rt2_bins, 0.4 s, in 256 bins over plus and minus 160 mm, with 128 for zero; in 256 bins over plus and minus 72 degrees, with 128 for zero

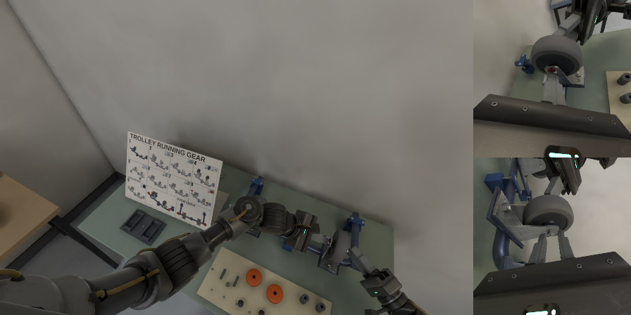R 423 -302 136, 78 62 10, -16 5 99, 23. L 450 -215 136, 7 -82 -56, -83 26 -49, 0. Base. Camera 130 13 816, 68 10 -73, 15 -99 0

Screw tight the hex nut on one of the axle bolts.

0 128 128 128 128 128 128 255 128 128 128 128 128 128 255 128 128 128
